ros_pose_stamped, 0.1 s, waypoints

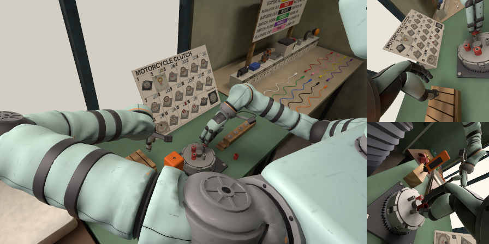R 433 -32 118, 9 22 -97, -22 96 19, 9, tips 13 27 104, 20 49 105, 5 49 105. L 470 170 151, 0 0 -100, -89 46 0, 28, tips 13 -19 104, 20 -59 106, 6 -59 105. Base. Camera -42 341 709, 66 -37 -65, -45 -89 6
right_pose: {position: {x: 0.4328, y: -0.0316, z: 0.1178}, orientation: {x: -0.107, y: 0.987, z: 0.105, w: 0.059}}
right_gripper: {position: 0.0091}
right_thumb: {thumb_x: 0.0129, thumb_y: 0.0273, thumb_z: 0.1040}
right_index: {index_x: 0.0199, index_y: 0.0491, index_z: 0.1049}
right_middle: {middle_x: 0.0050, middle_y: 0.0488, middle_z: 0.1047}
left_pose: {position: {x: 0.4703, y: 0.1695, z: 0.1509}, orientation: {x: -0.519, y: 0.855, z: -0.001, w: 0.002}}
left_gripper: {position: 0.0277}
left_thumb: {thumb_x: 0.0127, thumb_y: -0.0190, thumb_z: 0.1042}
left_index: {index_x: 0.0204, index_y: -0.0593, index_z: 0.1056}
left_middle: {middle_x: 0.0056, middle_y: -0.0595, middle_z: 0.1053}
base: {forward: 0.0000, left: 0.0000, turn_left: 0.000}

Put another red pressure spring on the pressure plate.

right_pose: {position: {x: 0.4341, y: -0.0311, z: 0.1091}, orientation: {x: -0.109, y: 0.986, z: 0.117, w: 0.048}}
right_gripper: {position: 0.0000}
right_thumb: {thumb_x: 0.0138, thumb_y: 0.0366, thumb_z: 0.1012}
right_index: {index_x: 0.0190, index_y: 0.0444, index_z: 0.1035}
right_middle: {middle_x: 0.0046, middle_y: 0.0442, middle_z: 0.1030}
left_pose: {position: {x: 0.4702, y: 0.1700, z: 0.1513}, orientation: {x: -0.520, y: 0.854, z: -0.001, w: 0.001}}
left_gripper: {position: 0.0285}
left_thumb: {thumb_x: 0.0129, thumb_y: -0.0185, thumb_z: 0.1042}
left_middle: {middle_x: 0.0056, middle_y: -0.0596, middle_z: 0.1054}
base: {forward: 0.0000, left: 0.0002, turn_left: 0.000}
